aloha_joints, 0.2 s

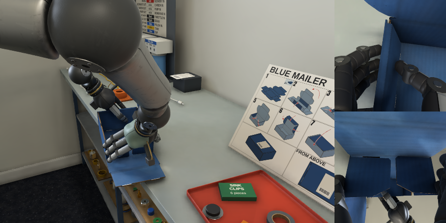R joints 86 47 -121 101 -22 18 -36, 499 -87 846, 0 69 -72, -100 -1 -2, 126, tips 0 -82 142, 23 79 144, 0 79 144, -23 80 143. L joints 81 39 -112 115 -47 -51 -124, 547 139 841, 59 -5 -81, -10 -99 -1, 18, tips 0 16 142, 23 -20 146, 0 -21 145, -23 -21 146. Torso joints 756. Base. Camera 254 -783 1265, 43 82 -39, 89 -46 0
[1.409, 0.686, -1.956, 2.009, -0.821, -0.884, -2.170, 0.15, 0.000, 0.016, 0.142, 0.023, -0.020, 0.146, 0.000, -0.021, 0.145, -0.023, -0.021, 0.146, 1.499, 0.815, -2.113, 1.760, -0.381, 0.307, -0.630, 1.00, 0.000, -0.082, 0.142, 0.023, 0.079, 0.144, 0.000, 0.079, 0.144, -0.023, 0.080, 0.143, 0.756, 0.000, 0.000, 0.000]

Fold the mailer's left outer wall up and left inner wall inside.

[1.407, 0.686, -1.958, 2.006, -0.818, -0.882, -2.173, 0.22, 0.000, 0.023, 0.146, 0.023, -0.016, 0.147, 0.000, -0.024, 0.147, -0.023, -0.023, 0.147, 1.499, 0.814, -2.113, 1.759, -0.382, 0.307, -0.629, 1.00, 0.000, -0.081, 0.141, 0.023, 0.080, 0.143, 0.000, 0.079, 0.144, -0.023, 0.079, 0.144, 0.755, 0.000, 0.000, 0.000]
